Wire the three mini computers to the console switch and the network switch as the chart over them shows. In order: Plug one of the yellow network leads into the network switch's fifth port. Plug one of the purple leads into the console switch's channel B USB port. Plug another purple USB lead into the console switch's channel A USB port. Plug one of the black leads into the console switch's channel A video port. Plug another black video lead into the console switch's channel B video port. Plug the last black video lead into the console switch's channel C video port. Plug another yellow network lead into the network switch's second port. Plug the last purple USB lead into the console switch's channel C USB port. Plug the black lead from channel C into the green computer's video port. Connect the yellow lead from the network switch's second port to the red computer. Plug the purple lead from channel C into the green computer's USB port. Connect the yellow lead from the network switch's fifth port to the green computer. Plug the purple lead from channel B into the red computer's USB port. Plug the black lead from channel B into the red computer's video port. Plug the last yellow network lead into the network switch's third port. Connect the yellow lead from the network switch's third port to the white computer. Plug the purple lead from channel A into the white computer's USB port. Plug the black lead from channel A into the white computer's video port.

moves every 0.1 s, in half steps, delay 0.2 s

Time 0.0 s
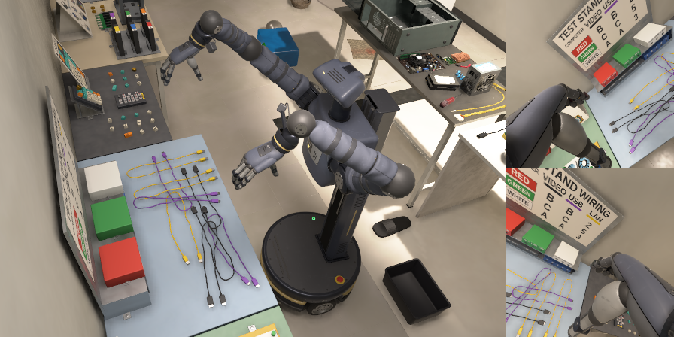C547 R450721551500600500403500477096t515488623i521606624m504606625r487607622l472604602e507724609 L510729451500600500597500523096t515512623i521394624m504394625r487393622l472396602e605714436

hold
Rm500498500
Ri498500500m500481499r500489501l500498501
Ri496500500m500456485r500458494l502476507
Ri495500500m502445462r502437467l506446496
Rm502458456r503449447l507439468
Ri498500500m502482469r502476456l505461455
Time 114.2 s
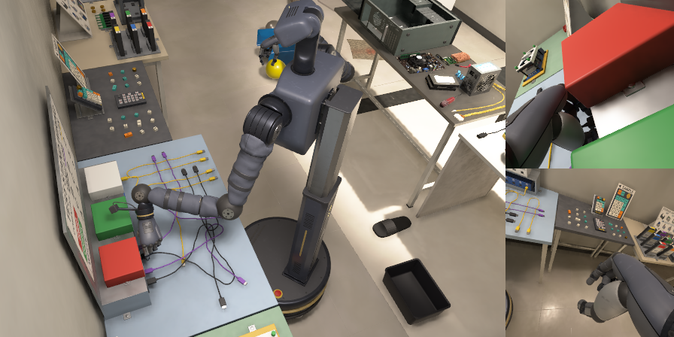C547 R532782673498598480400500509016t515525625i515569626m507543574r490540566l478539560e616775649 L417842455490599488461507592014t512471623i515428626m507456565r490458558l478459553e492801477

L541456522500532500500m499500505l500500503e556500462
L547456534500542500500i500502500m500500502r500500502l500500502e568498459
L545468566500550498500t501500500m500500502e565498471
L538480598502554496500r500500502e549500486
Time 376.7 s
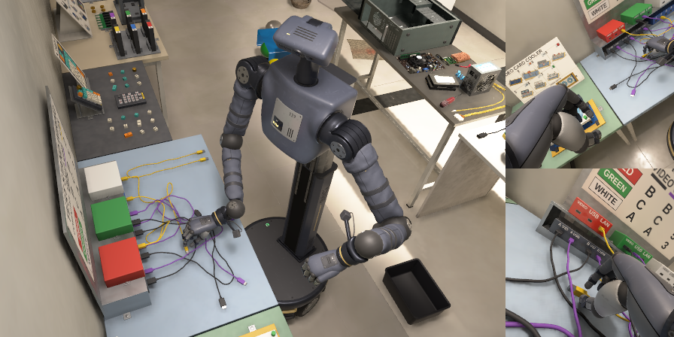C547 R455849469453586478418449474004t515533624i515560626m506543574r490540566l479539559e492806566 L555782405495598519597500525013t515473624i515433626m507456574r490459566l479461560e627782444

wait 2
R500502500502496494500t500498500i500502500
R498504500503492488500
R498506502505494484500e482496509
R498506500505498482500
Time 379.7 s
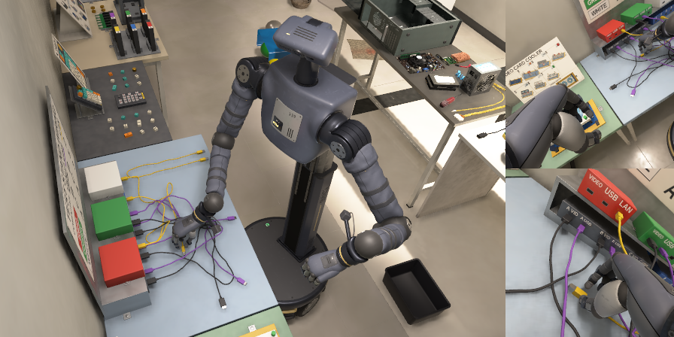C547 R449848467487598488407484466004t516533624i516560626m506543574r490540566l479539559e484803562 L555782405495598519597500525013t515473624i515433626m507456574r490459566l479461560e627782444

R514504503489508526500e520506505
R516506501489508528500e518506501
R514508503491508528500
R512508503493506526500
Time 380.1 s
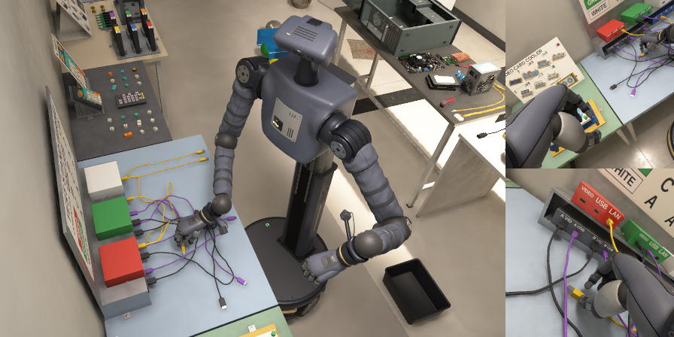C547 R450848467469593483410465473004t516533624i516560626m506543574r490540566l479539559e487805563 L555782405495598519597500525013t515473624i515433626m507456574r490459566l479461560e627782444

R508506502493506522500
R508506502495504516500
hold
R500502502500500502500
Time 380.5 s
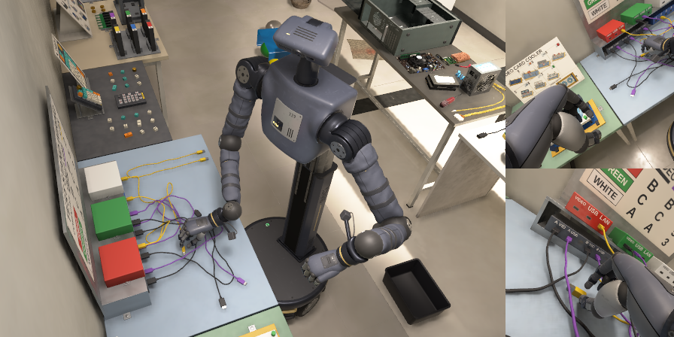C547 R452849467453586480416449479004t516533624i516560626m506543574r490540566l479539559e491806562 L555782405495598519597500525013t515473624i515433626m507456574r490459566l479461560e627782444

R498500500
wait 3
R500500502500502502500
hold
R500500500
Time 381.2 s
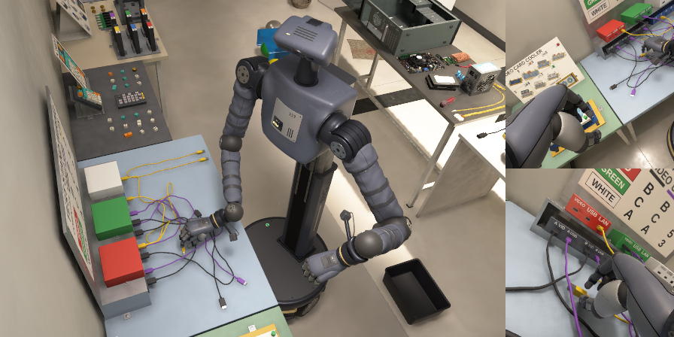C547 R452849467452586481417449479004t516533624i516560626m506543574r490540566l479539559e491806562 L555782405495598519597500525013t515473624i515433626m507456574r490459566l479461560e627782444

hold
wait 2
R500502500498500500500
R500506500
R498508500502500492500
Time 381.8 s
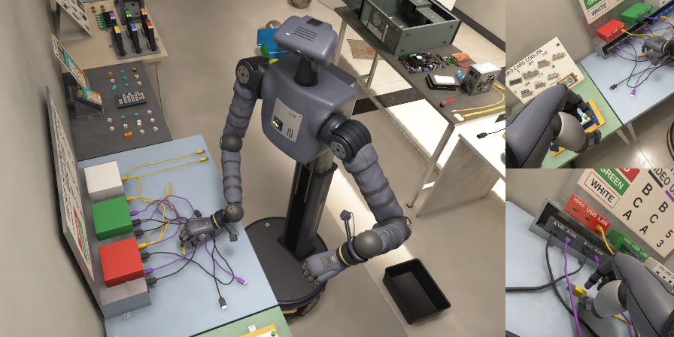C547 R452849468451585481417448479004t516533624i516560626m506543574r490540566l479539559e492806562 L555782405495598519597500525013t515473624i515433626m507456574r490459566l479461560e627782444

R498506500505500484500
R498502500505500480500
R498502498505500480500
R494502498503500488500
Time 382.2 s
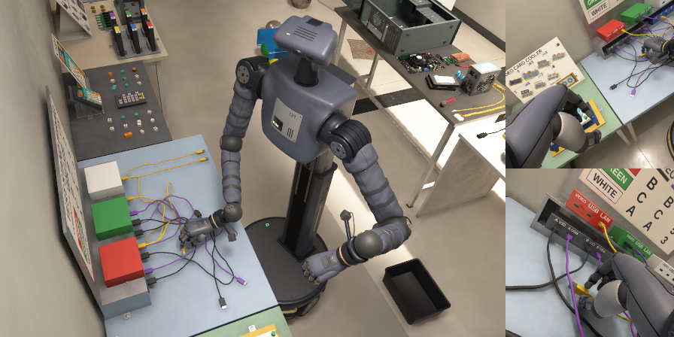C547 R452850467458589482413455479004t516533624i516560626m506543574r490540566l479539559e491806562 L555782405495598519597500525013t515473624i515433626m507456574r490459566l479461560e627782444

R492502498
R492502500
R492502498i500500499
R492502498
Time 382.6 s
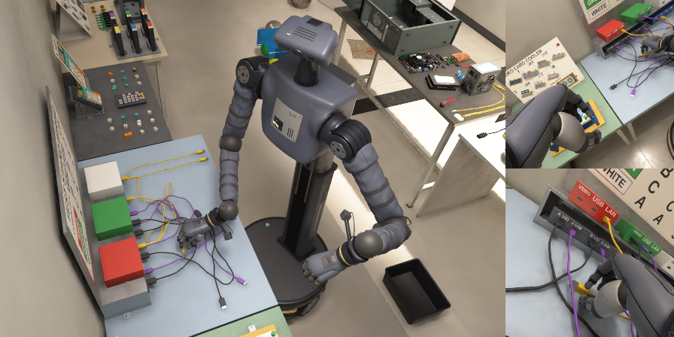C547 R451850467465592484410462478004t516533624i516560626m506543574r490540566l479539559e491805561 L555782405495598519597500525013t515473624i515433626m507456574r490459566l479461560e627782444

R492502498
R492502498500500498500i499501500
R492500498500500496500
Rt499500500
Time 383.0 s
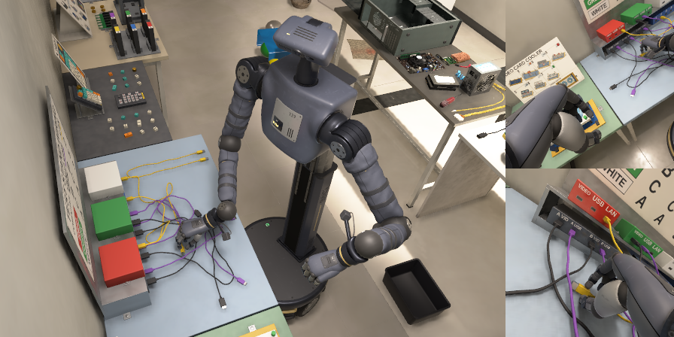C547 R450851467465592484410462478004t516533624i516560625m506544574r490540566l479539559e490805561 L555782405495598519597500525013t515473624i515433626m507456574r490459566l479461560e627782444

hold
Rt500503499i500498499r500500499
Rt501507498i501494498m500500497r500500497l500500498
R498500500500500498500
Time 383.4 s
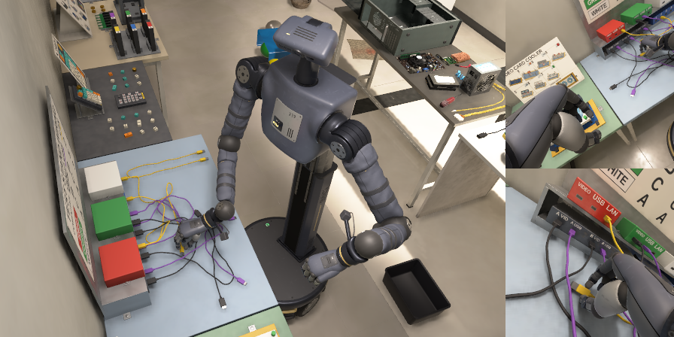C547 R449851467466593484410463478004t515533624i515561625m506544574r490540566l479539559e489805561 L555782405495598519597500525013t515473624i515433626m507456574r490459566l479461560e627782444

R496502500502500494500t500505499m500500497r500500497l500500497
R494502500503498488500m500500497r500500497
R494502500503498486500m500500497r500500497l500500498
R494502498503500488500m500500497l500501498
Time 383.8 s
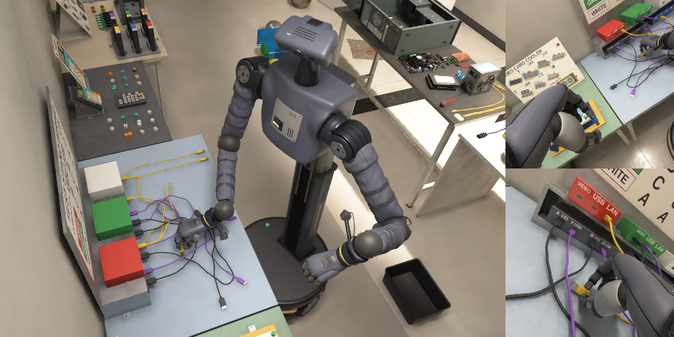C547 R448851467468593484409465478000t516536623i516558624m506544571r490540563l479540557e489805561 L555782405495598519597500525013t515473624i515433626m507456574r490459566l479461560e627782444

R492504498505500486500m500500497r500501498
R490506498505500484500l500501498
R488506499505500480500t500504499m500500498r500501498
R488508499505500478500i500498500m500500498
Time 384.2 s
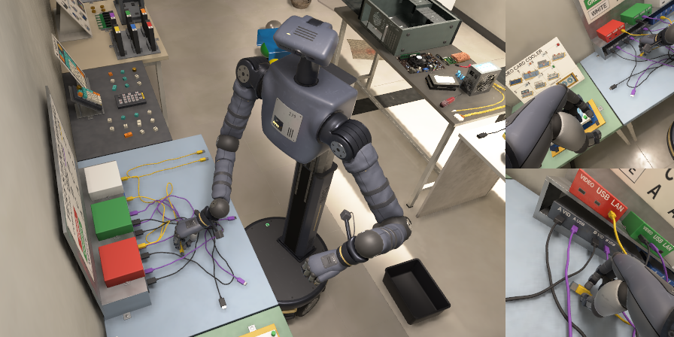C547 R448851466480597487406477476000t515536624i516557624m506544567r490540560l478540554e487804560 L555782406495598519597500525013t515473624i515433626m507456574r490459566l479461560e627782444

R488510499507500478500r499501498l500500499
R490510498507500480500e483492487
Rt500502500i500499500e486494493
Rt500501500i500499500m500500501r500500501l501500501
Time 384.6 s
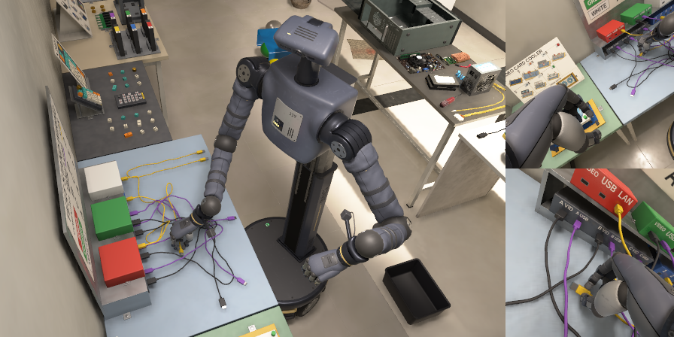C547 R447851466495599491403493475000t515536623i516558624m506544565r490541558l478541553e484803557 L555782406495598519597500525013t515473624i515433626m507456574r490459566l479461560e627782444

Rt501500500i500501500m500500502r500500502
Ri500502500m500500503r500500503l501499502
Rt500499500m500500502
R498506500500500500500t500501500i500499500m500500499r500500499l500500499
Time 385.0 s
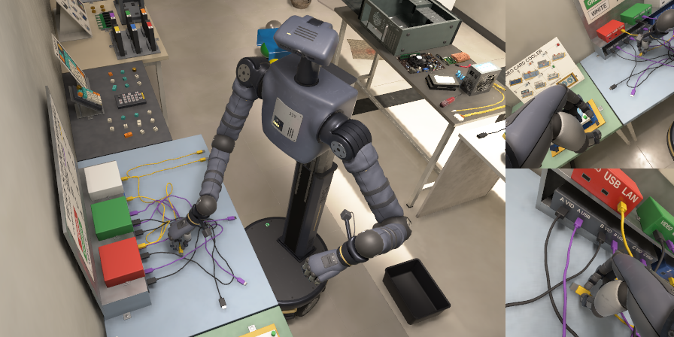C547 R446851466498600491403496475000t515536624i516558624m507544567r490542559l479541554e483802557 L555782406495598519597500525013t515473624i515433626m507456574r490459566l479461560e627782444

R500500500t500501500i500499500
Rt500499500i500501500m500500498
R500502502500500500500t500498500i500503500
R502502502500500498500t500497500i499504500
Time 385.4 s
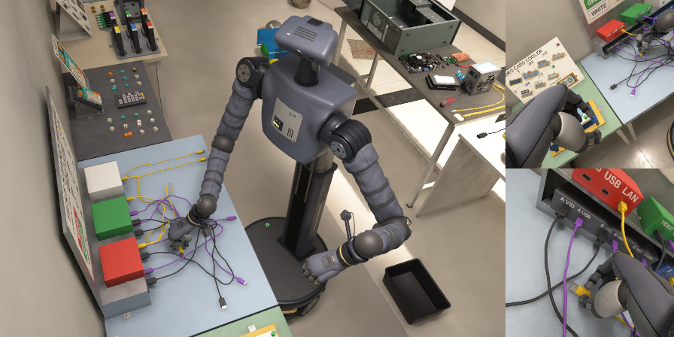C547 R446851466498600491403496475002t515534624i516559625m507544566r490541559l478541553e484802557 L555782405495598519597500525013t515473624i515433626m507456574r490459566l479461560e627782444

R504502502502500496500t500497500
R504504504502500494500m500500501l500500501
R504504504502498496500t500498500i500502500m500499503r500499503l501499502
R502502502502498498500t500498500m500498504r500499505l501498503
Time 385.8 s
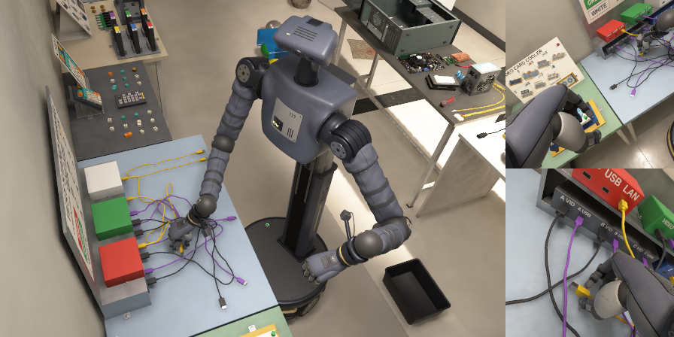C547 R447851466500600492403498475008t515531624i515563625m507544566r490541559l478541553e484803557 L555782405495598519597500525013t515473624i515433626m507456574r490459566l479461560e627782444

Ri500502501m500498504l501498503
R500500500m500499503r500500504l500499502
Rt500499500m500500502l500500502
Rm500500502r500500502
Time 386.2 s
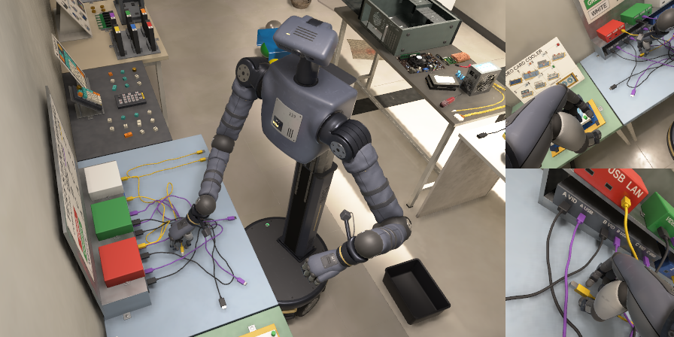C547 R448852467502600493403500474010t515529624i515565625m507542570r490540563l479538556e484802557 L555782405495598519597500525013t515473624i515433626m507456574r490459566l479461560e627782444

R500500500500502500500m500501502l500500502
R500502500500504500500r500500501
R500506500500504500500l500501501
R502508500500504500500m499501501
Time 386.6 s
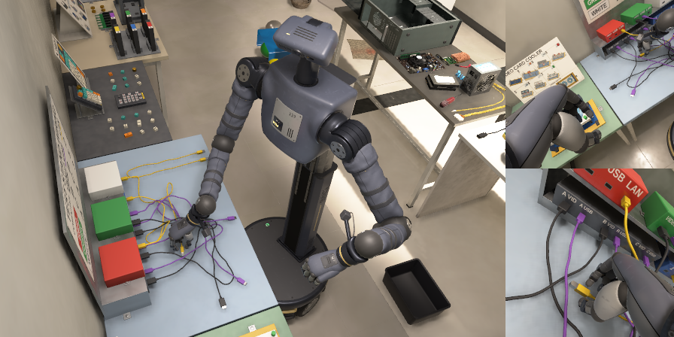C547 R448852467502600493403500475011t515528624i515566626m507542573r490540566l478538559e484803557 L555782405495598519597500525013t515473624i515433626m507456574r490459566l479461560e627782444

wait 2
Ri499500500
hold
Rt500503501i500496500
Ri500495500
Rt500504500i501494500
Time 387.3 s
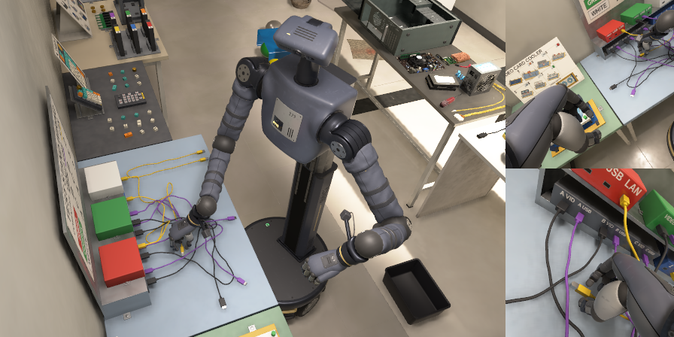C547 R448852467501600493403500477011t515528624i515565625m506543574r490540566l478539559e484803556 L555782405495598519597500525013t515473624i515433626m507456574r490459566l479461560e627782444

Rt500506500i501493500
Rt500506500i501493500
R502508502t500505500i501492499m500500501
Rt500505500i501491499
